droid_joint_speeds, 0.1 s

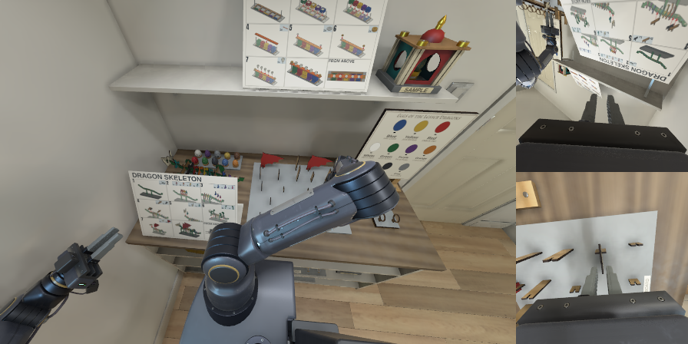R joints -3 -54 -117 83 -42 54 -111, -316 -519 79, -2 -1 -100, 1 100 -1, 16. L joints -4 78 37 72 45 69 63, 397 -231 271, -56 -82 14, 82 -57 -8, 18. Torso joints 531. Base. Head -86 49. Camera -24 -79 761, 5 -65 -76, -100 -7 0

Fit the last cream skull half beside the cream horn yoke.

[0.00, 0.00, 0.00, 0.00, 0.00, 0.00, 0.00, 0.86, 0.00, 0.00, 0.00, 0.00, 0.00, 0.00, 0.00, 0.83, 0.000, 0.000, 0.000, 0.00, 0.00, 0.00]
